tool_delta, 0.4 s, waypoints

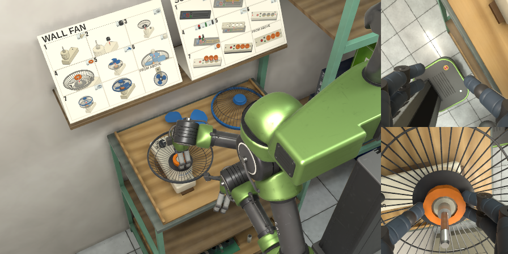R -55 1340 972, 0 100 -1, 36 -1 -93, 46, tips 0 -33 145, 12 30 146, -12 30 146. L 86 1357 805, -20 98 -7, 17 10 98, 51, tips 0 35 145, 12 -34 147, -12 -34 147. Base. Camera 2354, -1 77 64, 100 1 0

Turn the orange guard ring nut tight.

R501499500501500604485t500506499i500497500m500496499 L500500500500500500501t500500501i500500500m500500500 B500500500
